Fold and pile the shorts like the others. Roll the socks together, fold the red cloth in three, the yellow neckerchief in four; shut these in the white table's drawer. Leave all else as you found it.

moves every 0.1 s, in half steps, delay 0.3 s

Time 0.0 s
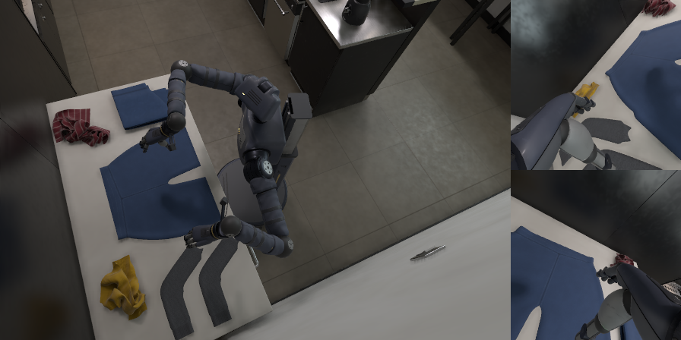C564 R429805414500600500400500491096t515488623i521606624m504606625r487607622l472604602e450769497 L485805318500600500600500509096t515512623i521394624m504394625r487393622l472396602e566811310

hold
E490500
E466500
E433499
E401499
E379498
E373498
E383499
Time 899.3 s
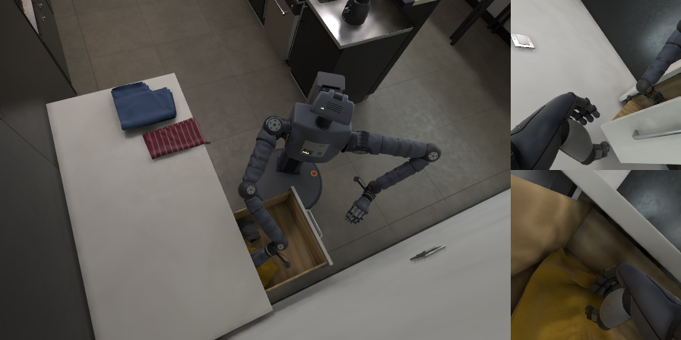C564 R546903301478597487418475449028t515526624i521569625m504569625r487570622l472572609e532831379 L664860358445561443535578551045t515483624i521423625m504423625r487423622l473421609e753798424

R538464522504484494500t500501500
R536464520506482493500e480468503
R534464515506482493500
R531464514508480493500
R528464513508476493500
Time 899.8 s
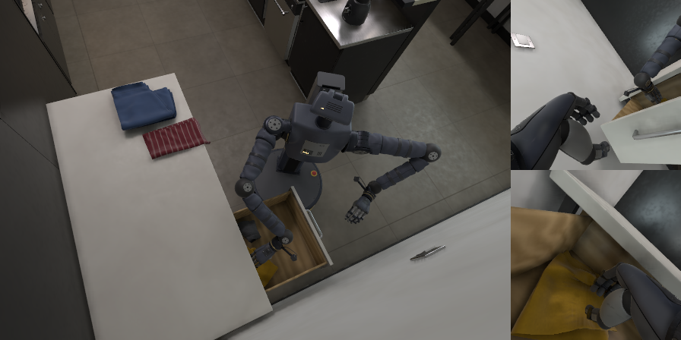C564 R554896306482598487422478441024t515529624i521567625m504567625r487568622l472570609e527826380 L664860358445561443535579551045t515483624i521423625m504423625r487423622l473421609e753798424

R523466510508478493500
R520472507508480493500
R515478505507484495500
R510484503505488496500
R505492502
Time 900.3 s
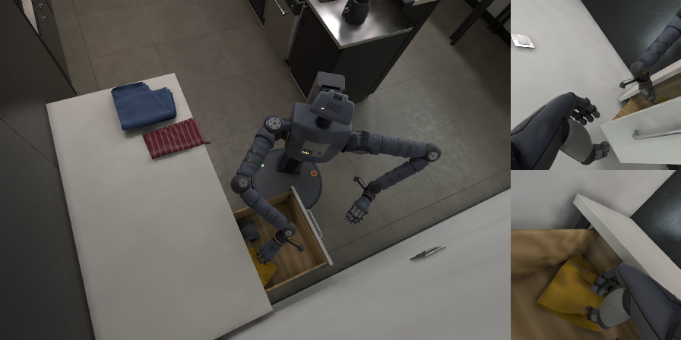C564 R563886310491599491434487426026t515527624i521567625m504567625r487568622l472570609e522819381 L664860359445561443535579551045t515483624i521423625m504423625r487423622l473421609e753798424

R501498502
hold
hold
Rt500499500i500501500m500501500
R500502500501502497500t500498500i500502500m500502500r500502500l500502500
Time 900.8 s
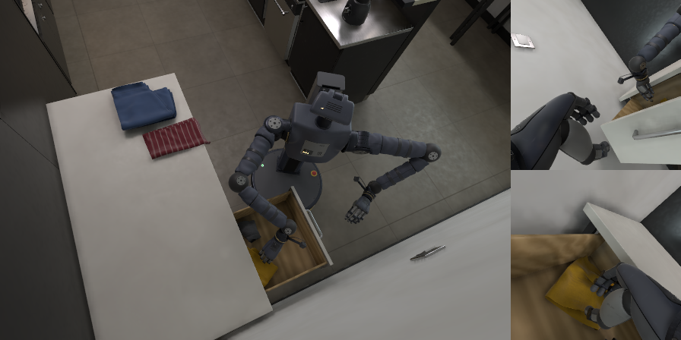C564 R565883311494600494441492420026t515527624i521567625m504567625r487568622l472570609e520817382 L664860358445561443535578551045t515483624i521423625m504423625r487423622l473421609e753798424

R499504498t500498500
R499506498502504499500t500496500i500504500m500504500r500504500l500504500
R499508498504504499500
R499512496503504497500t500496500i500503500m500504500r500503500l500503500
R496514495503504497500t500496500i500503500m500503500r500504500l500503500
R496514495503504497500i500503500m500503500l500503500
R496516495t500496500i500504500m500504500r500504500l500504500
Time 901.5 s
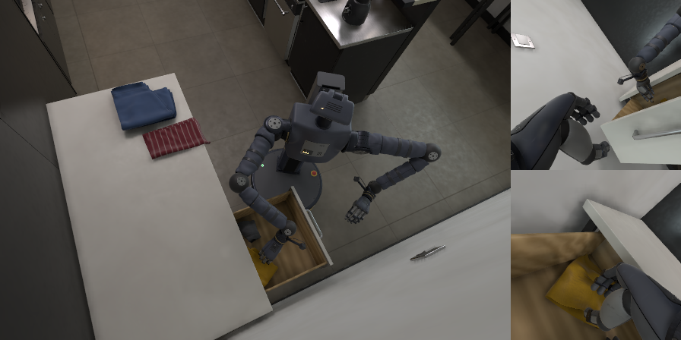C564 R565884311496600496439494421034t515523624i521571625m504571625r487571622l472574609e521818382 L664860358445561443535578551045t515483624i521423625m504423625r487423622l473421609e753798424

R496518495502502499500i500504500r500503500e506506498
R495520493504502499500t500495500i500505500m500505500r500505500l500505500e506502498
R493520494i500503500m500503500r500503500
R493522492500502500500t501495500i500505500m500505500r500505500l500505500
R491522493500502500500i500503500m500503500r500503500
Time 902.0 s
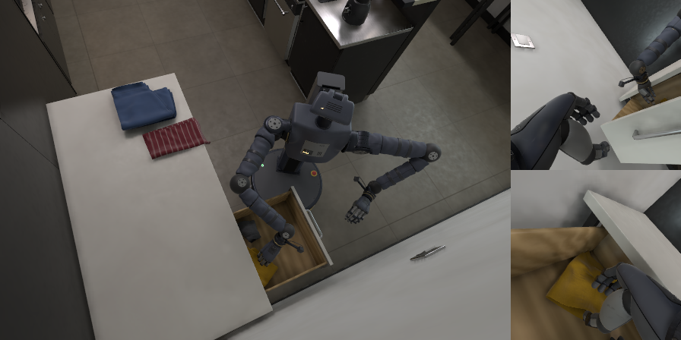C564 R564889309498600498436498423045t515517624i521577625m504577625r487577622l472579609e523820381 L664860358445561443535579551045t515483624i521423625m504423625r487423622l473421609e753798424

R490524491t500497500i500503500m500503500r500503500
R487526490t500498500
R482530488
R476532483
R474534482
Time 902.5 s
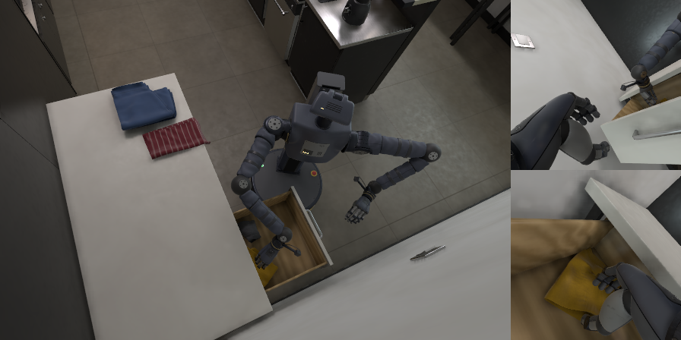C564 R562895307499600499435499424056t515512624i521582625m504582625r487583622l472585609e524824381 L664860359445561443535578551045t515483624i521423625m504423625r487423622l473421609e753798424

R476534483
R482530486
R486526491
R491518493
R493512494
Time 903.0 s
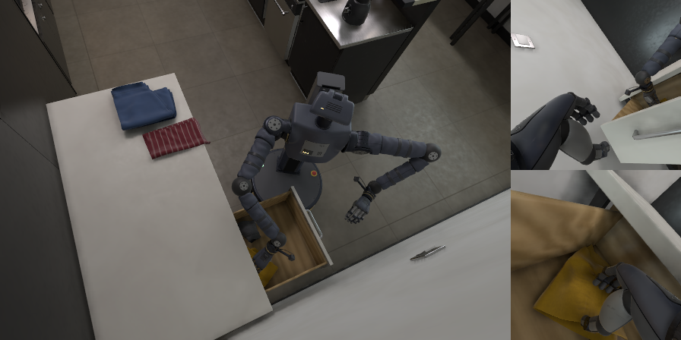C564 R556904303499600500435499424057t515511624i521583625m504583625r487583622l472585609e525829382 L664860358445561443535578551045t515483624i521423625m504423625r487423622l473421609e753798424

R499506498499502498500e504500499
R505502502500504500500e506498498
R511500506500506500500e509498495
R514502508500508500500
R516502509500510500500
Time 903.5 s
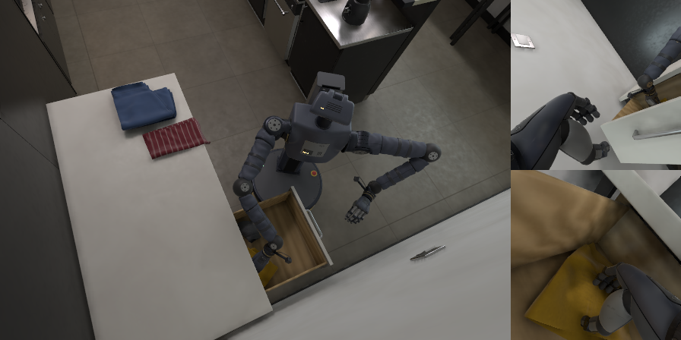C564 R554907301499600499435499424057t515510624i521583625m504583625r487583622l472585609e526830382 L664860358445561443535579551045t515483624i521423625m504423625r487423622l473421609e753798424

R518500512500512500500
R520500512500514500500
R521500511500514500500
R521500509500512500500
R521502509500512500500
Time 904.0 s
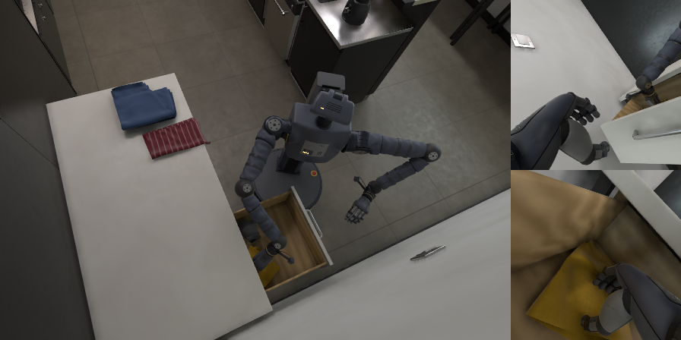C564 R558907303499600500429499430057t515511624i521583625m504583625r487583622l472585609e528830381 L664860359445561443535578551045t515483624i521423625m504423625r487423622l473421609e753798424

R521502509500514500500
R521500511500514500500
R521500509501512502500
R523502508500512500500
R521502509500512500500
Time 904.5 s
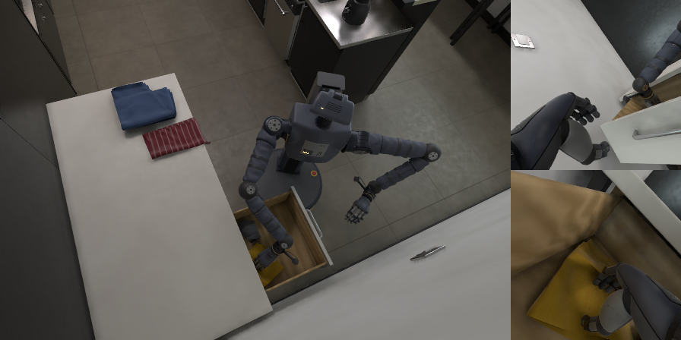C564 R563907306499600499421499439057t515511624i521583625m504583625r487583622l472585609e533832379 L664860359445561443535579551045t515483624i521423625m504423625r487423622l473421609e753798424

R521500509500512500500
R522500507500512500500
R524502506500514500500
R522500507500514500500
R522500507500512500500t501499500e529498491
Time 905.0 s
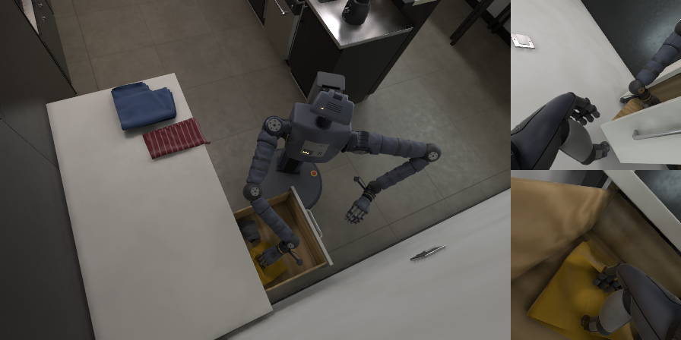C564 R569907308499600500414499448057t515511624i521583625m504583625r487583622l472585609e538833378 L664860359445561443535579551045t515483624i521423625m504423625r487423622l473421609e753798424

R523502504500512500500
R523500504500512500500
R519500504500512500500
R516502502500510500500t500498500
R511500502
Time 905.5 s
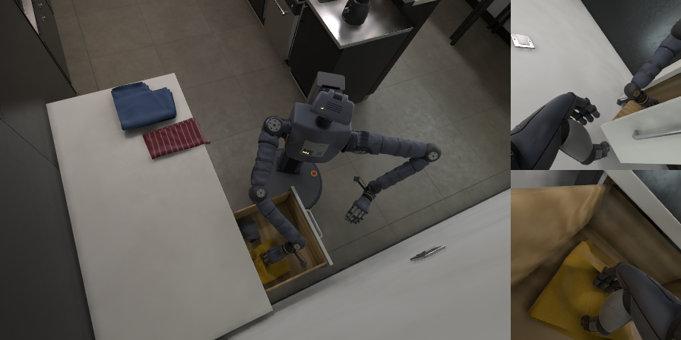C564 R575908310499600500409499459057t515511624i521583625m504583625r487583622l472585609e546834376 L664860359445561443535579551045t515483624i521423625m504423625r487423622l473421609e753798424

R511500500500504500500
R504502500
Rt500499500
Rt500501500
hold
